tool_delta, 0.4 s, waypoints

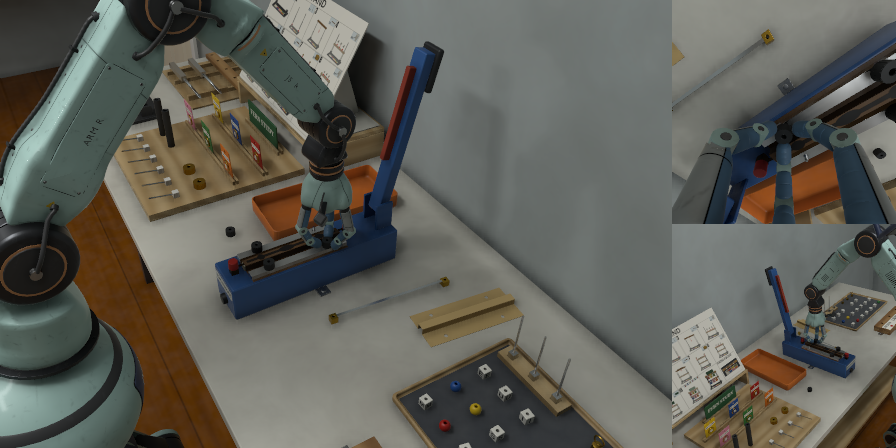R -15 761 918, 0 100 0, -81 0 59, 21, tips 0 -18 146, 16 10 146, -16 9 146. Base. Camera 863, 0 62 78, 100 0 0

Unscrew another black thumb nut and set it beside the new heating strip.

R500500497500500562502t500498500i501500500m499501500
